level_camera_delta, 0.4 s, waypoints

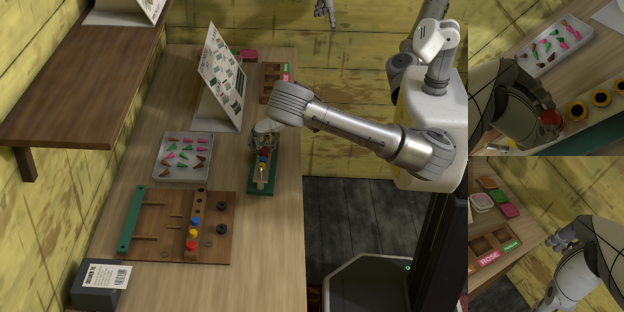R 343 858 1953, 0 100 0, -31 0 95, 104, tips 9 -10 133, 25 112 135, 7 113 135, -11 113 131. L 97 1095 1446, 0 100 2, 100 0 -8, 20, tips 15 -31 134, 25 -67 136, 6 -68 135, -11 -47 60. Base. Camera 1189, 0 61 79, 100 0 0

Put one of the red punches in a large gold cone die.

R500500500 L500504499500500500485t499486496i499508498m501507497r500500500 B500500500
